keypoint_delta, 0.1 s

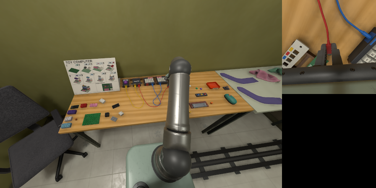R 282 679 673, 0 100 1, -68 -1 73, 11. Base. Head -6 50. Camera 729, 0 77 64, 100 0 0

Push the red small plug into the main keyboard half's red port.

R467489500495500510505500490 B500500500
